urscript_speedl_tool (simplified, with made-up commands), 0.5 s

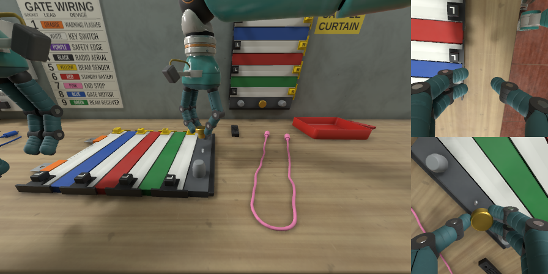R -8 119 325, 1 100 0, -75 1 67, 20, tips 0 -18 146, 12 19 147, -12 20 147. L -233 92 159, 0 100 0, -2 0 -100, 29, tips 0 24 145, 12 -22 146, -12 -23 146. Base. Head 0 24. Camera 1055, 0 41 91, 100 0 0

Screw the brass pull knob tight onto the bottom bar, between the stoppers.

right: speedl(in_tool([0.010, -0.017, 0.041, -0.01, 0.01, -0.05]), a=5)
right: rq_move(244)
right: set_thumb([0.000, 0.000, 0.000])
right: set_index([0.000, 0.000, 0.000])
right: set_middle([0.000, -0.002, -0.002])
left: speedl(in_tool([0.000, 0.000, 0.000, 0.00, 0.00, 0.00]), a=5)
left: rq_move(196)
left: set_thumb([0.000, 0.000, 0.000])
left: set_index([0.000, 0.000, 0.000])
left: set_middle([0.000, 0.000, 0.000])
set_base([0.000, 0.000, 0.000])
set_head([0.00, 0.00])
